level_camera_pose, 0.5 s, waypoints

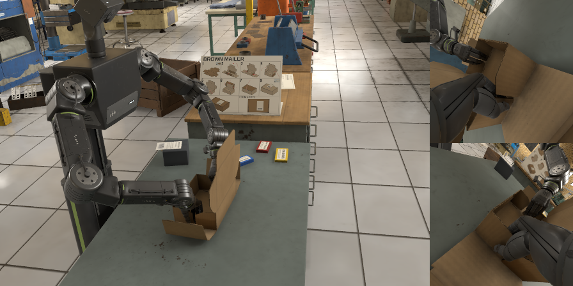R -144 872 1219, 1 100 0, 19 0 98, 0, tips 13 34 103, 17 44 105, 4 43 106, -11 38 102, -23 40 92. L -32 872 1426, 31 94 -11, 46 -5 89, 0, tips 13 -33 104, 17 -43 106, 2 -41 104, -10 -39 103, -23 -40 92. Base. Camera 900, -3 43 90, 100 6 0
R464718555501600500519500598000t500500500i500500500m500500500r500500500l500500500 L492718607531594489546495589000t500500500i500500500m500500500r500500500l500500500 B500500500

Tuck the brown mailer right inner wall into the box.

R466719554500600500523500597000t503529483i498479489m501488493 L495720606557579478546491588000t502469482i499522488m503509495r501506496
